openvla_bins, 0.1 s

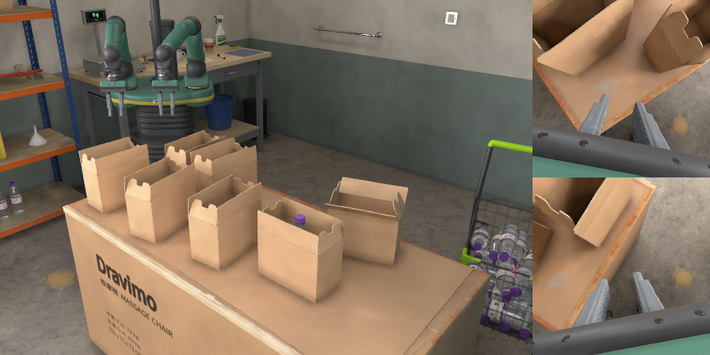R -672 -287 2221, 1 98 17, -100 2 -3, 38. L -445 -291 2227, 1 99 17, -100 2 -2, 38. Base. Camera 978, -1 -91 -42

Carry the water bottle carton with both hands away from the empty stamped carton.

128 128 128 128 128 128 88 128 128 128 128 128 128 88 132 102 138
